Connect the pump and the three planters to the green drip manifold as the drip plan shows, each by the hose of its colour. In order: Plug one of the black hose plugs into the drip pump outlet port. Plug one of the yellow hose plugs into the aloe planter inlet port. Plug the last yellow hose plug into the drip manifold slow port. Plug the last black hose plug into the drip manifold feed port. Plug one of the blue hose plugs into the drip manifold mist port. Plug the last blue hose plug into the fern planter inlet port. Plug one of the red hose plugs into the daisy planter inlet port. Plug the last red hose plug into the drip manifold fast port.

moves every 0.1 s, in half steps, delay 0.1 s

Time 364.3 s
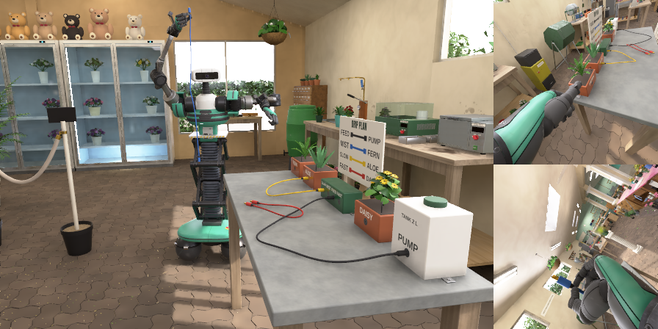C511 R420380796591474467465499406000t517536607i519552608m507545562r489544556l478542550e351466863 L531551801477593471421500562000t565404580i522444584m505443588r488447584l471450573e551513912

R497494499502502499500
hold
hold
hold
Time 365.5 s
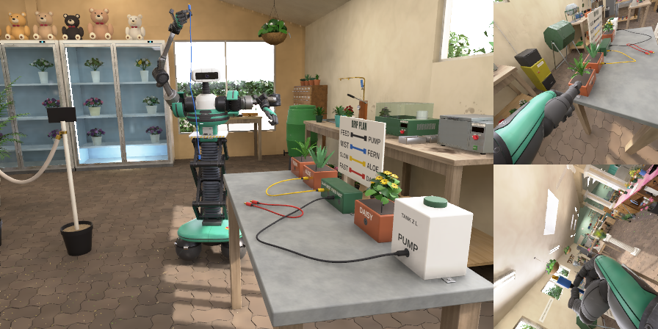C511 R420379796590474466464499407000t517536607i519552608m507545562r489544556l478542550e351465864 L531551801477593471421500562000t565404580i522444584m505443588r488447584l471450573e551513912

hold
hold
hold
hold
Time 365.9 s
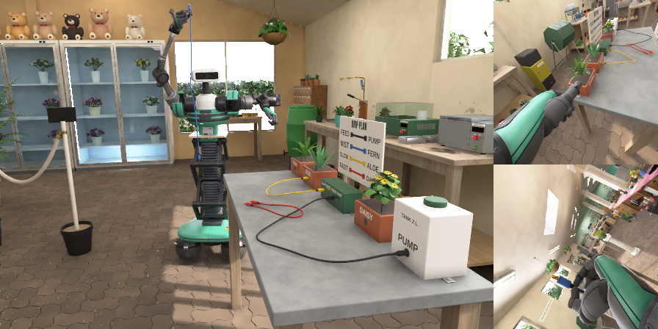C511 R420379796590474466464499407000t517536607i519552608m507545562r489544556l478542550e352465864 L531551801477593471421500562000t565404580i522444584m505443588r488447584l471450573e551513912

hold
hold
hold
hold
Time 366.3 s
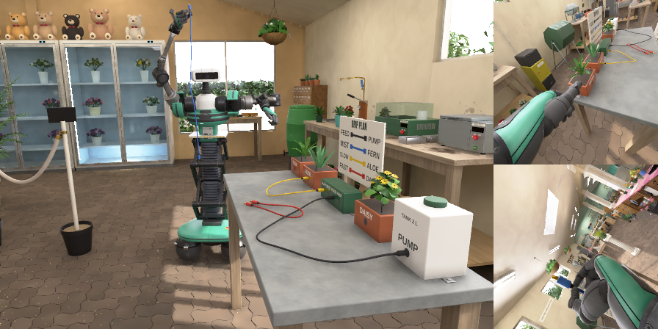C511 R420379796590474466464499407000t517536607i519552608m507545562r489544556l478542550e352465864 L531551801477593471421500562000t565404580i522444584m505443588r488447584l471450573e551513912

B500499500
B502497503
B504493507
B507489511
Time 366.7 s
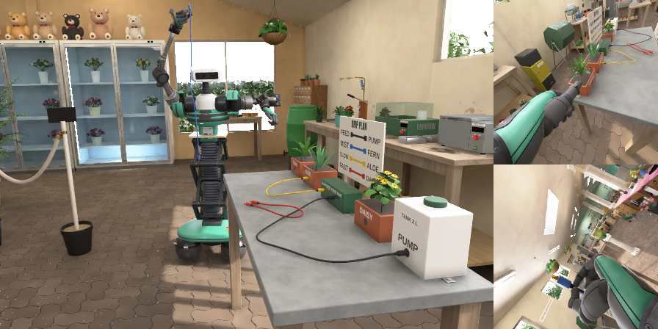C511 R421379796591474467465499406000t517536607i519552608m507545562r489544556l478542550e351465862 L531551802477593470421500561000t565404580i522444584m505443588r488447584l471450573e550513912

B509486515
B512483519
B515479523
B517475527
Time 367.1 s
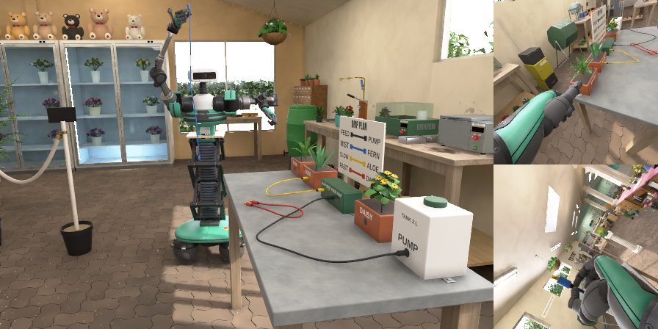C511 R419379792592474470469499405000t517536607i519552608m507545562r489544556l478542550e346465854 L529551803478593469418500557000t565404580i522444584m505443588r488447584l471450573e543513914

B519472531
B521469534
B524465537
B526462541
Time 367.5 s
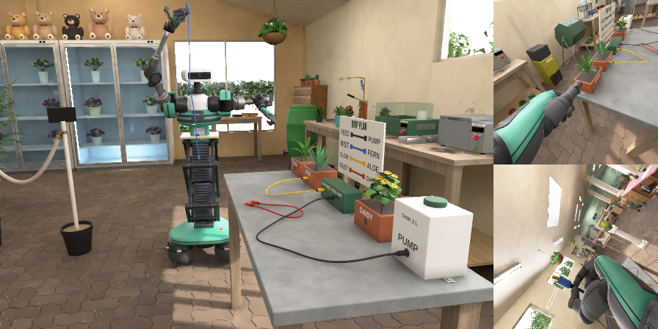C511 R418379784595474480479499402000t517536607i519551608m507545562r489544556l478542550e340465839 L527551806482593467413500549000t565404580i522444584m505443588r488447584l471450573e530513918

B528459544
B530457547
B532454550
B535452553
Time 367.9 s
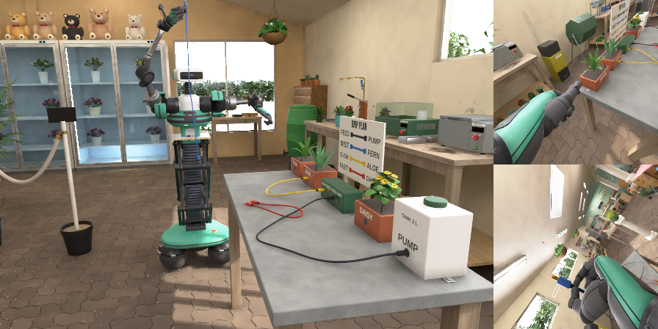C511 R418379774596474491491499400000t517536607i519551608m507545562r489544556l478542550e333465817 L523551808486593465408500538000t565404580i522444584m505443588r488447584l471450573e510513920

B536450555
B538448558
B539445560
B541443562
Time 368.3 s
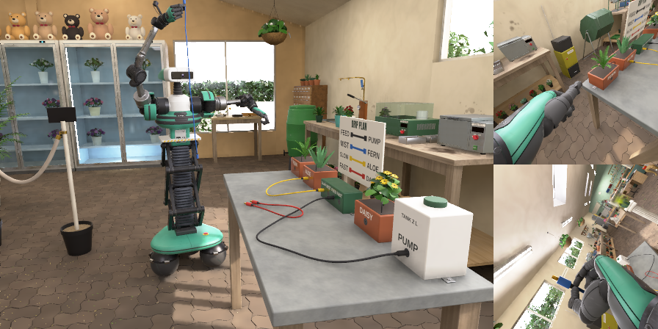C511 R420379760596474507507499400000t517536608i519551608m507545562r489544556l478542550e329465788 L518551811491593463403500523000t565404580i522444584m505443588r488447584l471450573e487513920

B542442564
B543441566
B544440567
B545438568
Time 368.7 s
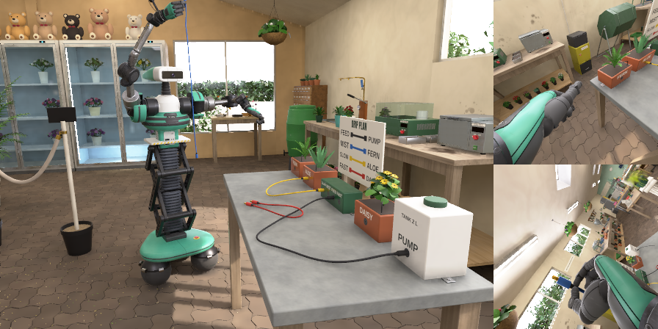C511 R424379745593474525526499403000t517536608i519551608m507545562r489544556l478542550e330465755 L511551813498593463400500504000t565404580i522444584m505443588r488447584l471450573e460513914

B546437569
B546437570
B547437571
B547436571
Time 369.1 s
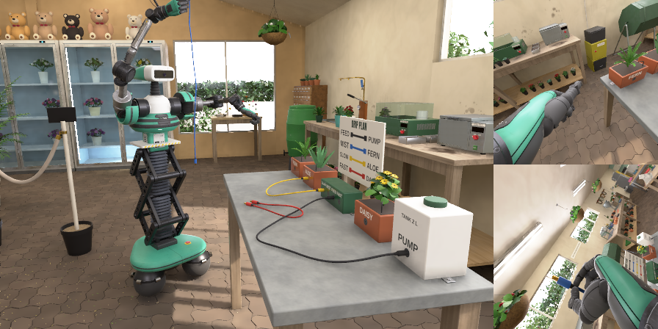C511 R432379730587474543544499410000t517536608i519551608m507545562r489544556l478542550e338465721 L503551814506593463401500484000t565404580i522444584m505443588r488447584l471450573e433513903

B547436571
B547436571
B547436571
B547437570
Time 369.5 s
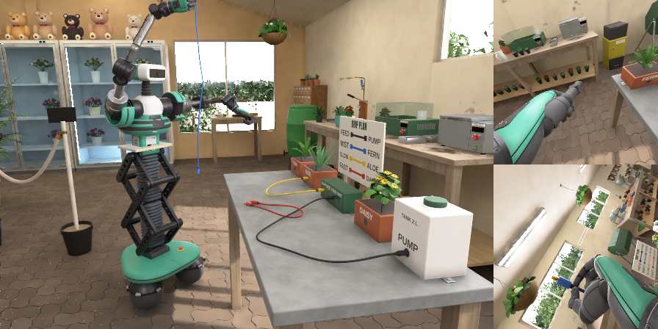C511 R443379717576474560562499421000t517536608i519551608m507545562r489544556l478542550e353465688 L496551814513593465407500464000t565404580i522444584m505443588r488447584l471450573e409513886

B546438569
B545438569
B544439568
B543441566
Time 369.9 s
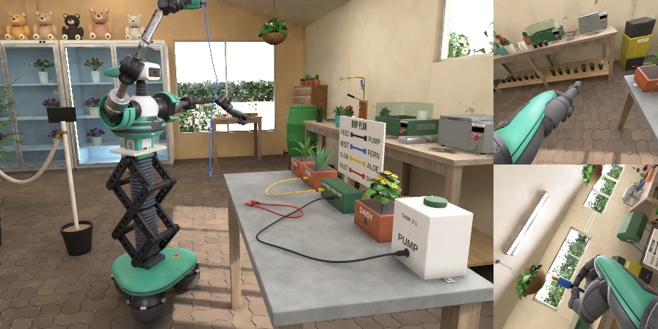C511 R457379706562474574576499435000t517536608i519551608m507545562r489544556l478542550e373465661 L489551812520593468416500446000t565404580i522444584m505443588r488447584l471450573e389513865

B542442564
B541443562
B540445560
B538448558
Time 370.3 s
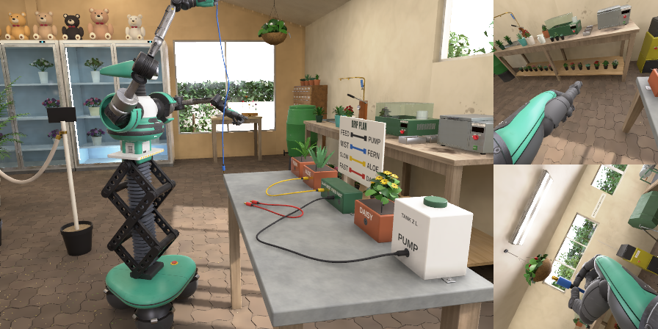C511 R472379698546474585588499452000t517536608i519551608m507545562r489544556l478542550e396465639 L482551808526593473428500430000t565404580i522444584m505443588r488447584l471450573e375513844

B536450555
B534452553
B532454550
B530457547
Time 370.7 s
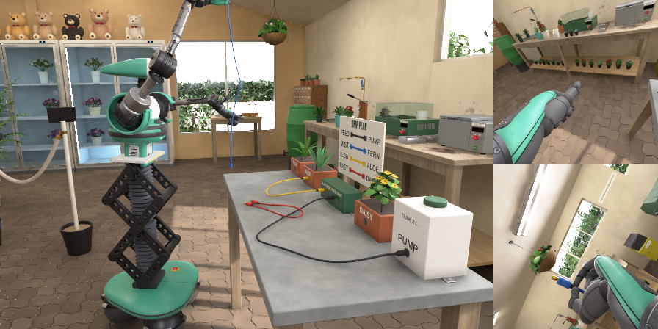C511 R484379695534474590594499465000t517536608i519551608m507545562r489544556l478542550e419465624 L478551805529593477439500421000t565404580i522444584m505443588r488447584l471450573e367513823

B528459544
B526462541
B524465538
B522469534
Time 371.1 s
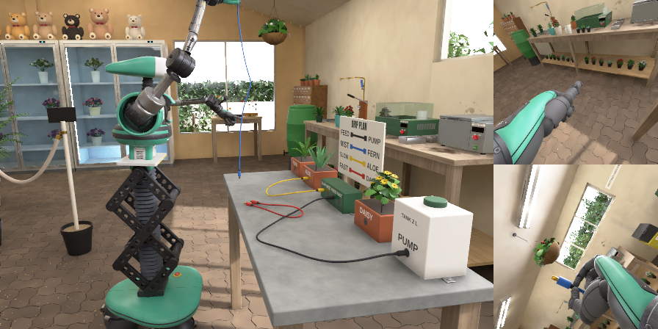C511 R495379692521474594598500478000t517536608i519551608m507545562r489544556l478542550e438465615 L475551801532593481450500413000t565404580i522444584m505443588r488447584l471450573e362513806

B519472531
B517475527
B515478523
B512482519
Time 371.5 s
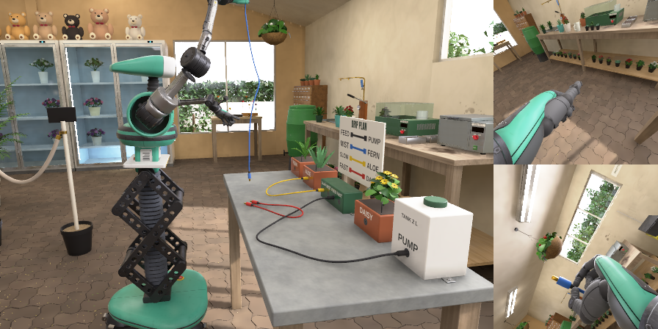C511 R501379693514474596599499485000t517536608i519551608m507545562r489544556l478542550e451465611 L473551799534593484457500410000t565404580i522444584m505443588r488447584l471450573e360513795

B509486515
B507489511
B505493508
hold
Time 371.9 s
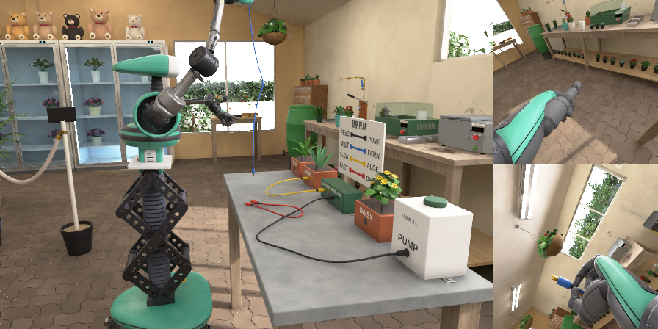C511 R505379692510474596599500489000t517536608i519551608m507545562r489544556l478542550e457465609 L472551798534593485460500408000t565404580i522444584m505443588r488447584l471450573e360513790

hold
hold
hold
hold
